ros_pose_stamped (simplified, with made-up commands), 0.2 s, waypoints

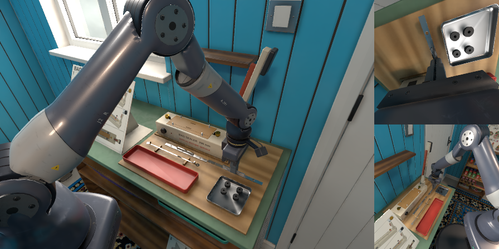R 329 -434 45, 0 1 -100, -84 55 0, 3. Base. Camera -168 -311 600, 81 4 -59, 1 -100 -6
pose: {position: {x: 0.3288, y: -0.4336, z: 0.0454}, orientation: {x: -0.474, y: 0.880, z: 0.002, w: 0.003}}
gripper: {position: 0.0029}
base: {forward: 0.0000, left: 0.0000, turn_left: 0.000}

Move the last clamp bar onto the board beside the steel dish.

pose: {position: {x: 0.3272, y: -0.4380, z: 0.0368}, orientation: {x: -0.474, y: 0.880, z: -0.001, w: 0.001}}
gripper: {position: 0.0000}
